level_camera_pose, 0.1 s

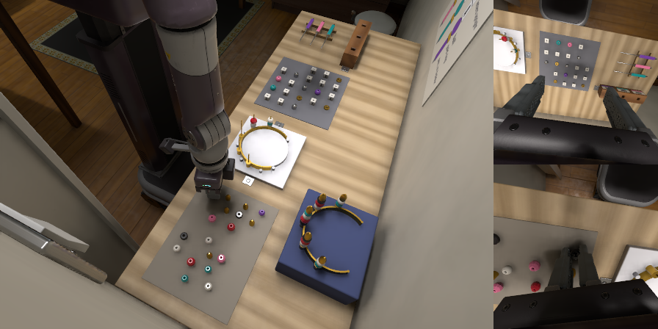R -58 601 317, -1 100 0, 11 0 99, 15. L 157 337 706, 0 100 0, 45 0 90, 94. Base. Camera 1398, 2 84 54, 100 -3 0
R485650329499600500511500599015 L539584426500600500545500590094 B500500500

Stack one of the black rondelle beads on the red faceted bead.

R485648329499600500511500599009
